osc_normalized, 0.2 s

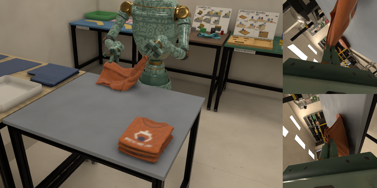R 659 -67 100, 94 27 -23, -24 1 -97, 4. L 681 206 194, 97 -5 -23, -12 76 -64, 4. Base. Camera 2030 778 686, -81 -36 -45, -42 91 3

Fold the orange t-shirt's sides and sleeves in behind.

[0.015, 0.004, 0.105, 0.003, 0.021, -0.001, 0.94, 0.003, 0.078, 0.060, -0.171, 0.026, 0.116, 1.00, 0.000, 0.000, 0.000]
